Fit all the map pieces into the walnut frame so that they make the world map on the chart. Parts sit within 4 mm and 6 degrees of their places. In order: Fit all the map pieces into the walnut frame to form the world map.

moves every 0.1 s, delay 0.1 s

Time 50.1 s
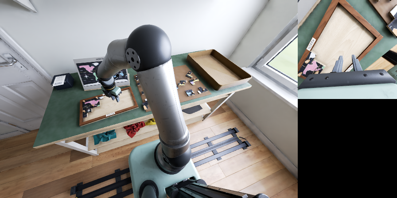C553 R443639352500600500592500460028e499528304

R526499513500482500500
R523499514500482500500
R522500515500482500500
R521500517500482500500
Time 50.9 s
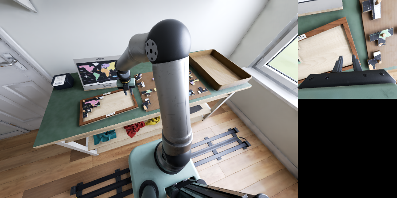C553 R464639365500600500599500516028e510527308

R514500523500482500500
R512501524500482500500
R511501525500482500500
R510501526500482500500
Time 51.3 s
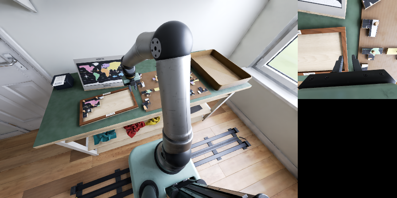C553 R471639377500600500589500545028e514530316

R508501528501482500500
R507501529500482500500
R506501530500482500500
R504502531501483500500
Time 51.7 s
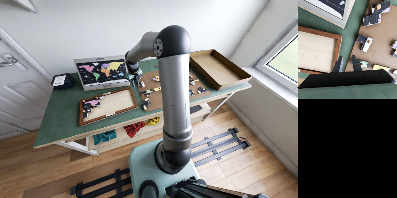C553 R474639388500600500575500566028e515534322

R502502532501483500500e506518524
R502502534500482500500
R501502535500482500500
R498502536500482500500
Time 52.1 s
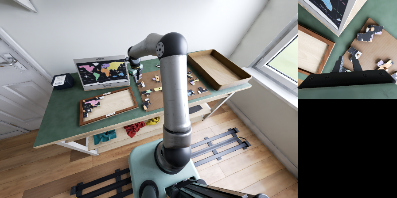C553 R475640404500600500551500586028e518545335

R497502538501482500500
R495503539501482500500
R493503539500483500500
R494503535500484500500
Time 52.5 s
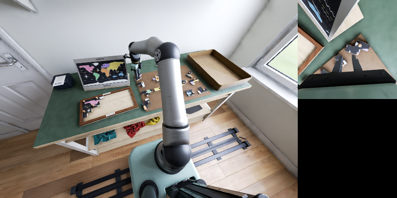C553 R474641422500600500525500597028e515559347

R496502525501486500500
R497503514501490500500
R498507506
R500509502
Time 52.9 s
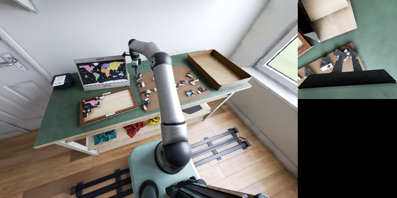C553 R472643431500600500507500600028e512568352

R501506500
hold
hold
hold
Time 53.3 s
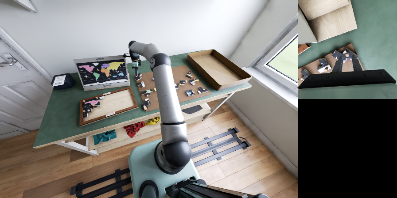C553 R472645431500600500507500600028e512569352

R499507500
R499514500
R499515500
R500511499
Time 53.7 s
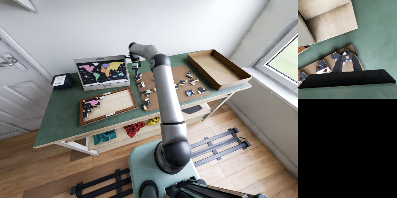C553 R472649431500600500507500600028e512570353

R500506499
hold
hold
R500500500500500500472
